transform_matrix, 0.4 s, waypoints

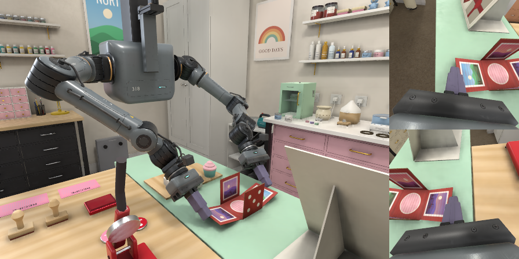R 647 -145 32, 75 15 -65, 20 -98 1, 0. L 650 129 32, 74 -17 -65, -23 -97 -1, 0. Base. Camera 1048 -489 407, -76 59 -25, 62 79 -2
right matrix: 0.632 0.203 0.747 0.647 0.137 -0.979 0.150 -0.145 0.762 0.008 -0.647 0.032; gripper: 0.000
left matrix: 0.627 -0.229 0.745 0.650 -0.155 -0.973 -0.168 0.129 0.764 -0.010 -0.646 0.032; gripper: 0.000
base: 0.000 0.000 0.000

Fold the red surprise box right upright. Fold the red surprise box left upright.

right matrix: 0.588 0.470 0.658 0.649 0.314 -0.883 0.349 -0.127 0.745 0.001 -0.667 0.060
left matrix: 0.583 -0.492 0.647 0.653 -0.329 -0.871 -0.366 0.111 0.743 0.001 -0.669 0.060
